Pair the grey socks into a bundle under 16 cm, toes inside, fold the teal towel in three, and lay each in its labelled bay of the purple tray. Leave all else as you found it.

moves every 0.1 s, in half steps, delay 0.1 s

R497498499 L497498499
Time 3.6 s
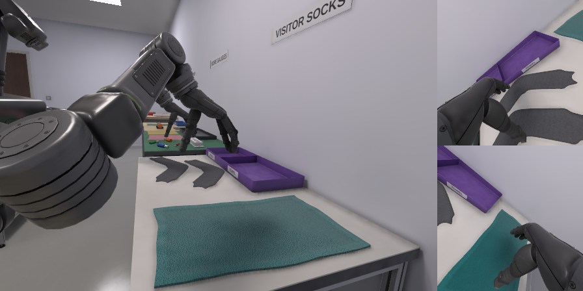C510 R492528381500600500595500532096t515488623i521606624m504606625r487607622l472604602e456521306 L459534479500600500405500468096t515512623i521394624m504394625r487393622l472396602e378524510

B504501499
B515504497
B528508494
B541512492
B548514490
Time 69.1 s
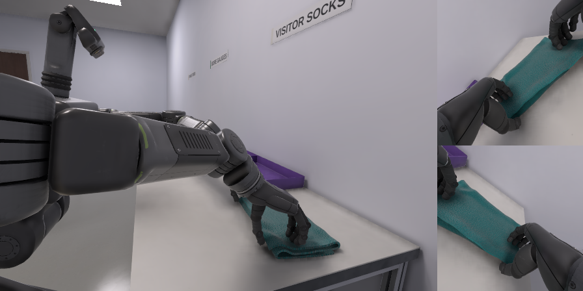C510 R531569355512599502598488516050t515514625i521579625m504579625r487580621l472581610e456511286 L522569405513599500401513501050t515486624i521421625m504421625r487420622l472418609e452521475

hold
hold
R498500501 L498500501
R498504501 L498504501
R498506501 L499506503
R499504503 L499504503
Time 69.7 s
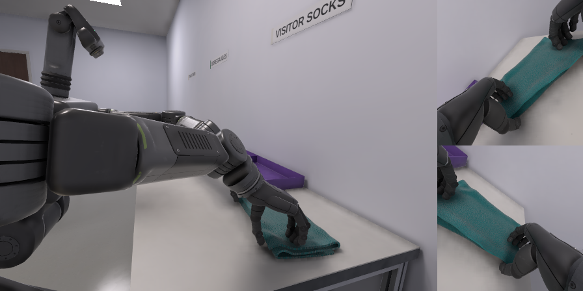C510 R531570355512599502598488516050t515514625i521579625m504579625r487580621l472581610e456511286 L522570405513599500401513501050t515486624i521421625m504421625r487420622l472418609e452521475

R499504503 L499504503
R498506501t500503500i500497500m500497500r500497500l500499500 Lt500497500i500503500m500502500r500503500l500502500
R498506501t500505500i500495500m500495500r500495500l500497500 L498502501t500495500i500505500m500504500r500505500l500504500
Rt500506499m500495500l500497500 Lt500495500i500505500m500504500r500505500l500504500
Ri500495500m500495500r500495500l500497500 Lt500496500i500505500m500504500r500505500l500504500
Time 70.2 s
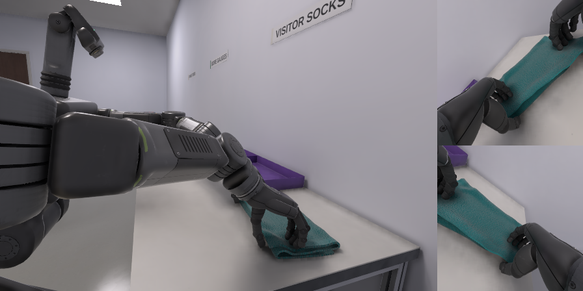C510 R531571356512599502598488516044t515517625i521576625m504576625r487577621l472579610e456511286 L523571405513599500401513501044t515483624i521424625m504423625r488424622l472421609e452522475

Rt500505500i500495500m500495500r500495500l500496500 Lt500496500i500505500m500504500r500505500l500504500
R496504500i500495500m500495500r500495500 L498502501t500496500i500505500m500504501r500505500l500504500
Rt500503500i500495500m500495500r500495500l501496500 Lt500496500i500506500m500504501r500505500l500505500
Rt500504500i500495500m500495500r500495500l501496500 L498504501t500496500i500506500m500505500r500505500l500505500
R497506499t500504500i500495500m500495500r500495500l500496500 Lt500496500i500506500m500505500r500505500l500505500
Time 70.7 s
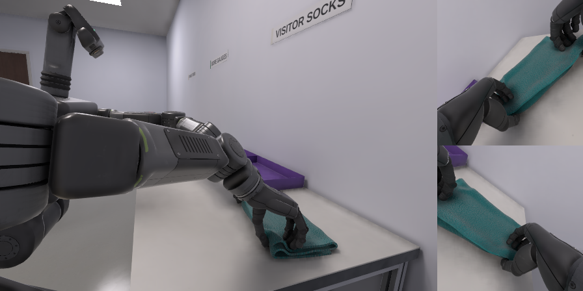C510 R531571356513599502598487516032t515523624i521571625m504570625r487569621l472574610e456511286 L523571405513599500401513501034t515478624i521429626m504428625r488431622l472428609e452522475

Rt500504500i500494500m500495500r500495500l500496500 Lt500495500i500507500m500505500r500505500l500505500
Rt500505500i500494500m500495500r500495500l500495500 L496506502t500495500i500507499m500505500r500506500l500506500
R496506500t500505500i500494500m500495500r500495500l500495500 Lt500495500i500508499m500505500r500506500l501506500
Rt499505500i500493500m500495500r500495500l500494500 L496506502t499494500i500508499m500505500r500506500l501506500
Rt499506499i500492499m500495500r500495500l500494500 Lm500505500r500506499l500506500
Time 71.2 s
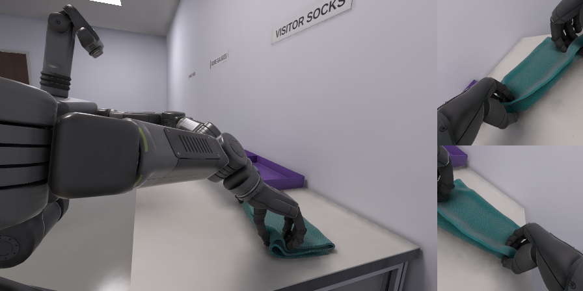C510 R531571356513599502598487517022t516528625i521565626m504565625r487562622l472566610e456511287 L523571405514599500401514501022t516472625i521436626m504435625r488439622l472437609e452522475

Rt499506499i500491499m500495500r501494500l500494500 Lt499493499i500501499m500505500r500506499l500506500
R495506498t500506500i500497499m500495500r501494500l500494500 Lt499492499m500505500r500506500l500506500
Rt500506500m500495500r500494500l500494500 L496506502t499492499m500501500r500505500l500506500
Rt500507499m500495500r500494499l500494499 L496504502t500494498i500503499m500502499r500500499l500498500
Rt500509499m500495500r500494499l500494499 Lt501486496i500507499m500504499r500499499
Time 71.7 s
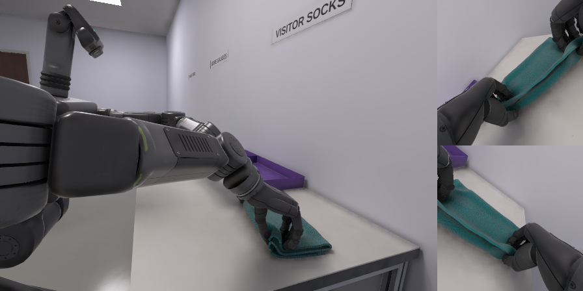C510 R531571356513599502598487517013t515532625i521561626m504559625r487554622l472556610e456511286 L523571405513599500401513501016t516469625i521437625m504438626r487446622l472446610e452522474

R497506499t500509497i499496499m500499499r500500499l500501500 Lt501479493i499511497m500507498
Rt501516495i499491498m500497499r500501500l501502500 Lt501479493i499511497l500499500
Rt502523491i499487496m501494497l501501500 Lr500501500
Rt502522492 Li500511497l500501500
R495506498 Lm501508497
